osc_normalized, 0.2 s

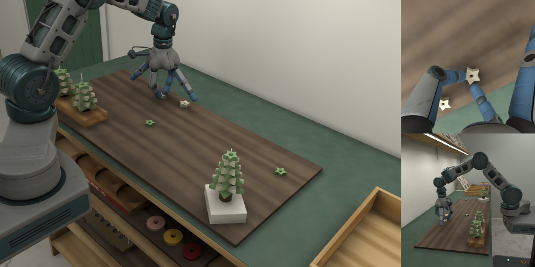R 598 143 41, 0 0 -100, 98 20 0, 18, tips 0 -19 157, 124 0 138, 0 19 157, -124 0 138. Base. Camera -202 -710 639, 64 54 -54, 67 -74 6

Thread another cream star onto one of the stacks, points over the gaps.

[0.000, -0.001, -0.014, 0.000, 0.000, 0.000, 0.88, 0.000, 0.033, -0.001, 0.000, 0.000, 0.000, 0.000, -0.027, -0.004, 0.000, 0.000, 0.000, 0.000, 0.000, 0.000]
